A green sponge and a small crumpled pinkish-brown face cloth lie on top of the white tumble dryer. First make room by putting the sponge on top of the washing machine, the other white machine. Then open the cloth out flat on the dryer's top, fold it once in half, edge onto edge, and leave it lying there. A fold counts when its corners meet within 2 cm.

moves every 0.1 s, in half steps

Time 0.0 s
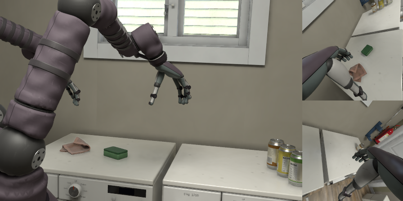C508 R516545560500600500583500556114t515476637i521609641m504609641r487610636l472611618e457477458 L407559614500600500417500444114t515524637i521391641m504391641r487390636l472389618e337478527

R498498497 L499498498
Rm500498500
Ri498500500m500476498r500488501l500497502
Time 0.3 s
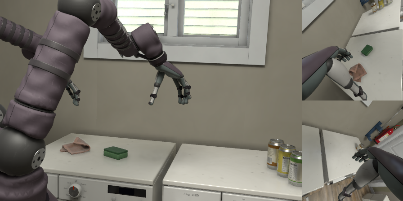C508 R515545560500600500583500556114t515476637i521609641m504609641r487610636l472611618e457477458 L407559614500600500417500444114t515524637i521391641m504391641r487390636l472389618e337478527

R501498497i496500500m501443479r501451491l498472508 L500498496
Ri495500500m502434452r502429464l501433494
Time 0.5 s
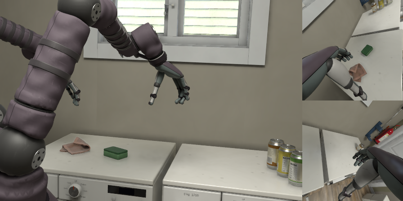C508 R515545560500600500583500556097t515476637i518609641m505565629r488575632l471592625e457477458 L407559614500600500417500444114t515524637i521391641m504391641r487390636l472389618e337478527

Ri496500500m502456447r504441438l505425459
Rm502483464r502472451l506455439
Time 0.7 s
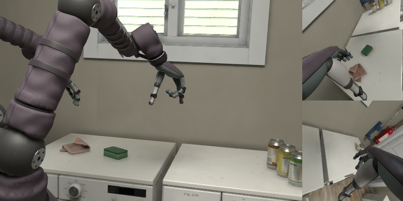C508 R516545560500600500583500556083t515475637i515609641m506537589r490533587l475532596e457477459 L407559614500600500417500444114t515524637i521391641m504391641r487390636l472389618e337478527

Rr502494477
Rm500499495r501499492l501504482
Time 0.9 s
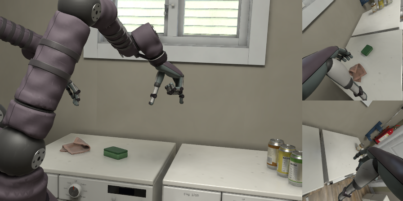C508 R516545560500600500583500556082t515475637i515609641m507535582r491531576l476531566e457477459 L407559614500600500417500444114t515524637i521391641m504391641r487390636l472389618e337478527

Rr500501494l501501495
Lm500502500
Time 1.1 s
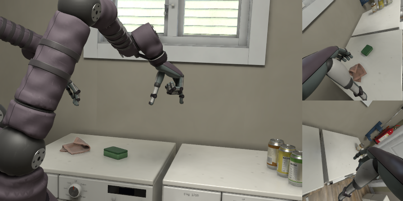C508 R516545560500600500583500556082t515475637i515609641m506535580r491532571l477532564e457477459 L407559614500600500417500444114t515524637i521391641m504391641r487390636l472389618e337478527

Li498500500m500520499r500512501l500503502
Li496500500m500553482r501549491l498528508
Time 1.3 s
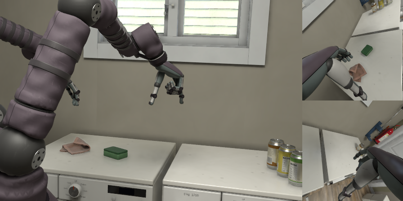C508 R516545560500600500583500556082t515475637i515609641m506535580r491532570l477531563e457477459 L407559614500600500417500444112t515524637i520391641m504404640r487398637l472392620e337478527

Li495500500m502565459r502571464l501567494
Li496500500m503548444r504559438l505575459
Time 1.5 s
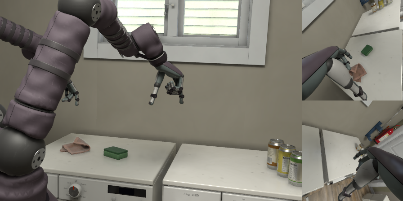C508 R516545560500600500583500556082t515475637i515609641m506535580r491532570l477531563e457477459 L407559614500600500417500444092t515525637i517391641m504444621r489441624l470424626e337478527

Lr502528451l506545439
Lr502505473
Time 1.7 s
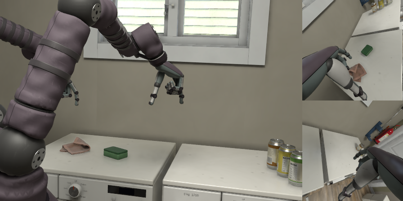C508 R516545560500600500583500556082t515475637i515609641m506535580r491532570l477531563e457477459 L407559614500600500417500444082t515525637i515391641m507464583r491469577l476471573e337478527

Lm500501495r500500491l501496482
Rt500501500i500499500 Lt500499500i500501500l501499495
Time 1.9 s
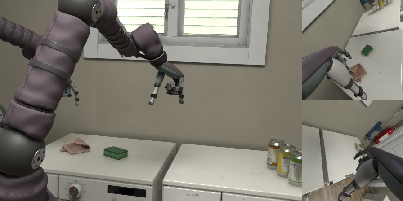C508 R516545560500600500583500556082t515475637i515609641m506535580r491532570l477531563e457477459 L407559614500600500417500444082t515525637i515391641m507465581r491468573l477469565e337478527

R491506505t500511502i500488500 L497502502t500489502i500512500
R482518520500498500500t500514502 L493510511500504500500t500486502i500512500r500500499
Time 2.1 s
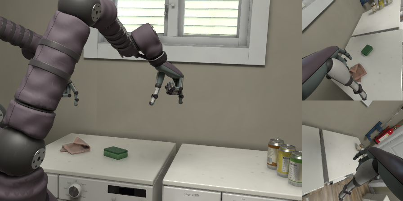C508 R515545560500600500583500556073t515480638i515602641m506535580r491532570l477531563e457477459 L407559614500600500417500444073t515520638i515398641m507465580r491468571l477469563e337478527

R467536541500496500500t500515502i500488500 L487520524500508500500t500485502i500512500
R451552562500494500500i500495500 L480532540500512500500i500512500
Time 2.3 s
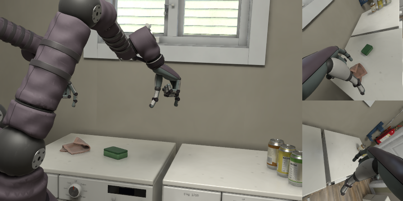C508 R512548564500600500582500557061t515490640i515596641m506535580r491532570l477531563e457478461 L406561617500600500416500446060t515510640i515405641m507465580r491468570l477469563e338478529

R440564578500492500500i500495500 L474544553500516500500i500512500
R433572587502490499500i500495500 L469552561502520499500i500512500
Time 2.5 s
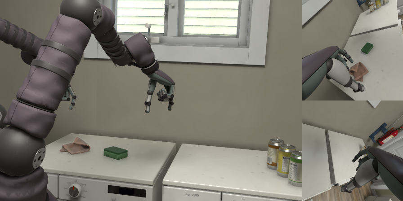C508 R507554571500600499581500558056t515494641i515593641m506535580r491532570l477531563e456479466 L404565621500600499413500451052t515506641i515413641m507465580r491468570l477469563e339478534

R433574590502488499500t500497498i500498500 L467556565500522500500t500496498i500512500
R430576589502488499500t500507501i500486499m500500498r500500498l500501498 L466558567500526500500t500491499i500512500
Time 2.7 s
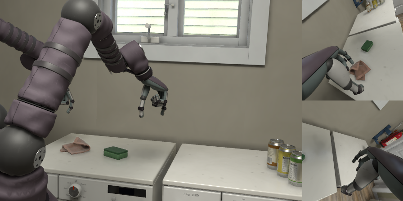C508 R502560579500600500579500561056t515492640i515591641m506535580r491532570l477531563e455481473 L401570627500600499410500456046t515504640i515421641m507465580r491468570l477469563e341478540

R430574589501486502500t499500500i500499500m500500499r500500499l501500500 L466558567500528500500t500489500i500512500
R431576591501486502500t500512501i500489500m500500498r500500498l500500499 L464556568503528501500t500489500i500512500
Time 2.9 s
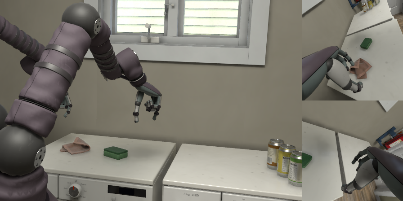C508 R497565585500600500577500563048t515496641i515584640m506535579r491532569l478532562e454484479 L399574631500600498407499462038t515499640i515427641m507465580r491468570l477469563e347478548

R431576591501486502500t500498499i500506500m500500501r500500501l500500501 L465552570503528501500t500490500i500505500e658508596
R431576591502486499500 L466550572504528500500t500492500i500505500
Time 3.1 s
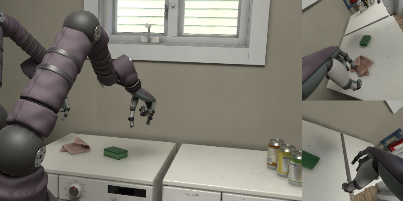C508 R490573595500600500574501567047t515498640i515585641m506535579r491532569l478532562e453488486 L395579639499600499404499471026t515490640i515433641m507465580r491468570l477469563e360478555

R431574591502486499500i500507500 L466554572503528498500t500493500
R428574590502486499500 L466560572502528499500t500493500
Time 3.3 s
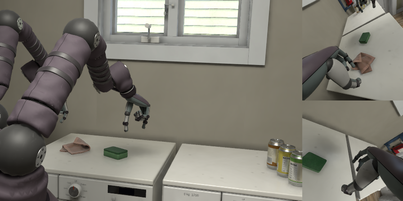C508 R486578600500600500572500570052t515495640i515589640m506535580r491532570l478532563e451492493 L393583643499600500403499477022t515487640i515435641m507465580r491468570l477469563e372481564

R428574590502488499500 L468560566502526499500t500503500i500502500
R430576589500488500500 L471556560500522500500t500492499i501511497m500500498r500499498l500499498
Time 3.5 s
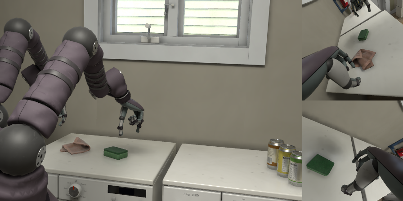C508 R479586610500600500569500573053t515494640i515590641m506535580r491532570l478532563e449498500 L390589651499600500401499487021t515486640i515436641m507465580r491468570l477469563e378487573

R433576590500488500500 L473544549502516499500t500496500i500499500m500500499r501500500l501500500
R433574587501490502500 L479534538500510500500t500488498i500507497m500500499r500500499l500500499
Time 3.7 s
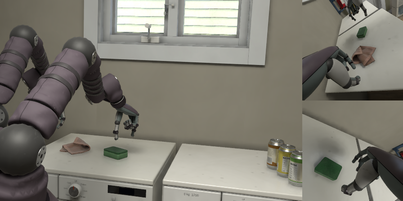C508 R473593618500600499566501575053t515494640i515590641m506535580r491532570l478532563e447504507 L388593655500600500400500491013t515481640i516440640m507465579r491468569l478468562e380493579

R439564577503492501500 L487520524502506499500t499499500i499494501m500500501r500500501l500500501
R450552561503494501500 Lt500501500
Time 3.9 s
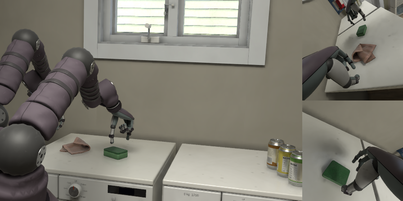C508 R469597623500600499565501576053t515494640i515590641m506535580r491532570l478532563e445512513 L387595657500600500400500493009t515477639i515441639m507465579r491468569l478468562e381496583

R468534540 Lr500500501
R484516519 L498498497500500500500
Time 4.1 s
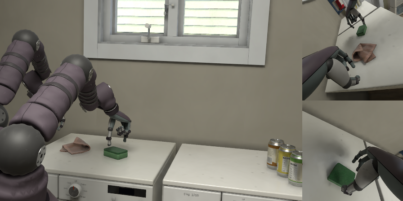C508 R466601628500600500563500577053t515494640i515590641m506535580r491532570l478532563e443517517 L387595658500600500400500493014t515480639i515436640m507465580r491468570l478468563e381497583

R494504506
hold
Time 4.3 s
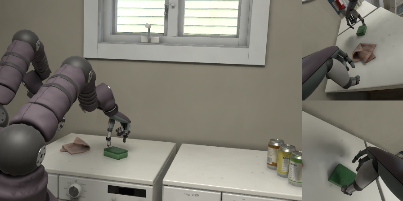C508 R465602629500600500563500577053t515494640i515590641m506535580r491532570l478532563e443519517 L387595658500600500400500493015t515480639i515436640m507465580r491468570l478468563e381497584

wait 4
R500496496 L500496496
L500494496
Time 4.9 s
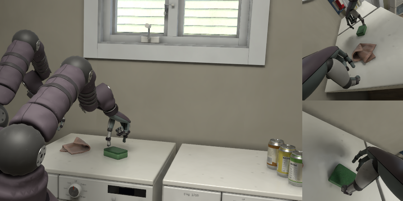C508 R465602629500600500563500577053t515494640i515590641m506535580r491532570l478532563e443518517 L387595658500600500400500493015t515480639i515436640m507465580r491468570l478468563e381497584

R500496496
R500496496
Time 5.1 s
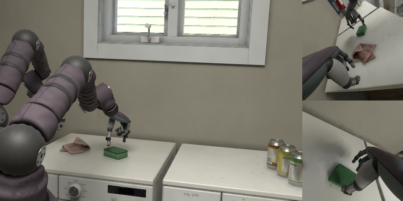C508 R465601629500600500563500577053t515494640i515590641m506535580r491532570l478532563e443518517 L387595658500600500400500493015t515480639i515436640m507465580r491468570l478468563e381496583

hold
hold
R500500496
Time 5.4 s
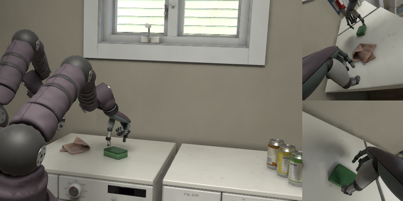C508 R465601629500600500563500577053t515494640i515590641m506535580r491532570l478532563e443518517 L387595658500600500400500493015t515480639i515436640m507465580r491468570l478468563e381496583

R497510495
R497522495e503510505
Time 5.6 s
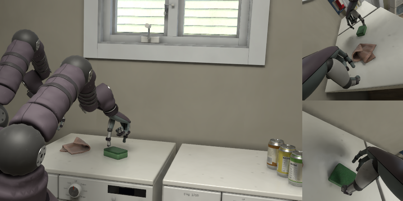C508 R465602628500600500563500577053t515494640i515590641m506535580r491532570l478532563e443518517 L387595658500600500400500493015t515480639i515436640m507465580r491468570l478468563e381496583

R494538494e501516509
R496546493
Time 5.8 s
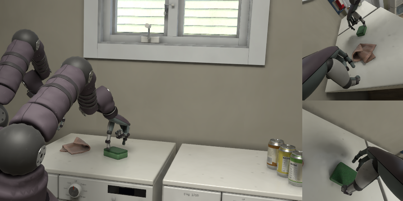C508 R465605628500600500563500577053t515494640i515590641m506535580r491532570l478532563e443519518 L387595658500600500400500493015t515480639i515436640m507465580r491468570l478468563e381496583

R496548493
R496540493t500505500i500494500
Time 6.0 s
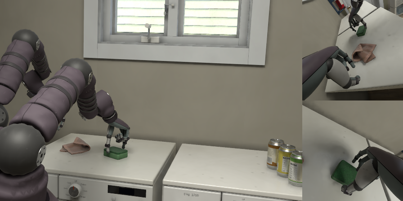C508 R465609628500600500563500577053t515494640i515590641m506535580r491532570l478532563e443520518 L387595658500600500400500493015t515480639i515436640m507465580r491468570l478468563e381496583

R497528495t500511500i500488500
Rt500511500i500488500
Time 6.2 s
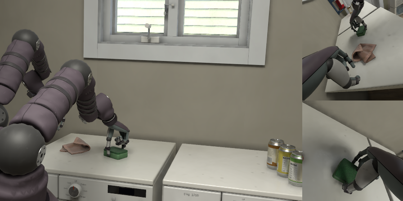C508 R464612628500600500563500577045t515499640i515584641m506535580r491532570l478532563e442521519 L387595658500600500400500493015t515480639i515436640m507465580r491468570l478468563e381496583

Rt500510500i500488500
Rt500508500i500495500
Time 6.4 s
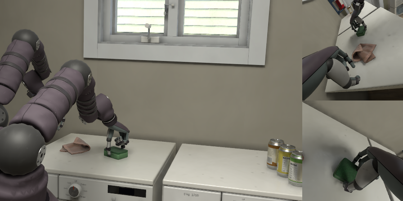C508 R464613628500600500563500577036t515505640i515576641m506535580r491532570l478532563e442521519 L387595658500600500400500493015t515480639i515436640m507465580r491468570l478468563e381496583

Rt500508500i500495500
Rt500507500i500494500
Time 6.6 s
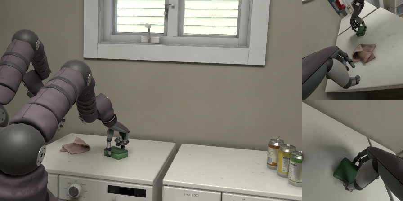C508 R464613628500600500563500577033t515508640i515576641m506535580r491532570l478532563e442521519 L387595658500600500400500493015t515480639i515436640m507465580r491468570l478468563e381496583

Rt500507500
Rt501500500i500495499
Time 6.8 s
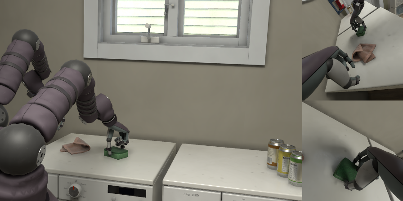C508 R464613628500600500563500577031t515509640i515574641m506535580r491532570l478532563e442521519 L387595658500600500400500493015t515480639i515436640m507465580r491468570l478468563e381496583

Rt501506499i501489497m500500497r500500498l500500498
Rt501513499i502483496m500500496r500500496l500500497
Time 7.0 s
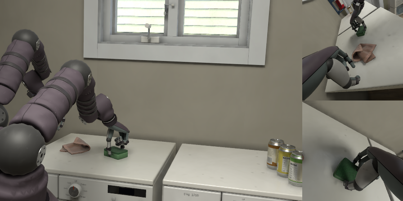C508 R464613628500600500563500577030t515509640i515571640m506535578r491532569l478532562e442521519 L387595658500600500400500493015t515480639i515436640m507465580r491468570l478468563e381496583

Rt500515498i501484496m500500496
Rt500514499i501486497m500500496r500500496l500501497
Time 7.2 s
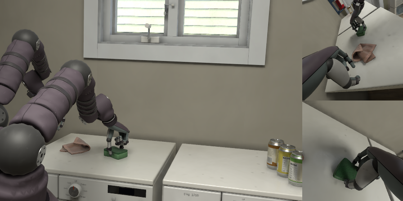C508 R464613628500600500563500577022t515513639i515566639m506535576r491532566l478532560e442522519 L387595658500600500400500493015t515480639i515436640m507465580r491468570l478468563e381496583

Rt501513498i501488497m500500496r500501496l500501497
Ri501489497m501500496l500501497
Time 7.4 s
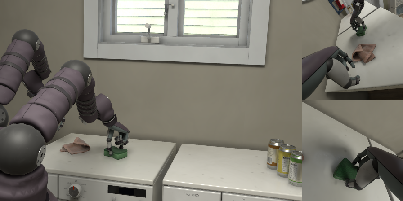C508 R464613628500600500563500577019t515515639i516563639m506535573r491533563l478533558e442522519 L387595658500600500400500493015t515480639i515436640m507465580r491468570l478468563e381496583

Rt500509499i500491498m501500496r500501497l500501497
Rt500506499i500494499m500500496r500501497l500501497
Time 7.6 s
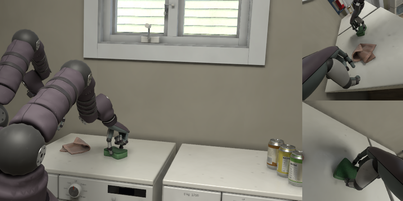C508 R464613628500600500563500577018t515516639i515563639m507535570r491533562l478533556e442522519 L387595658500600500400500493015t515480639i515436640m507465580r491468570l478468563e381496583

Rt500504500i500496500m500501496r500501497l500501497
Rt500503500m500501498r500502498
